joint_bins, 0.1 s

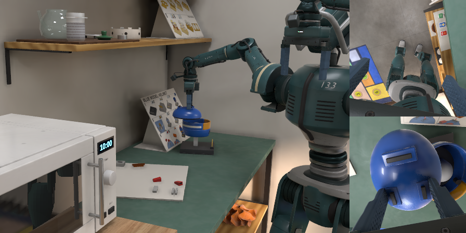R joints 48 130 -88 68 -53 74 -23, 13 -752 246, 0 1 -100, -69 -72 0, 61. L joints 153 30 -111 97 -36 99 -119, 333 118 508, 0 0 -100, 0 -100 0, 110. Torso joints 492. Base. Camera 1262 796 619, -59 -78 -21, -80 60 2

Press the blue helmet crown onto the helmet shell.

131 127 124 127 128 126 126 120 128 128 128 128 128 128 128 255 128 128 128 128
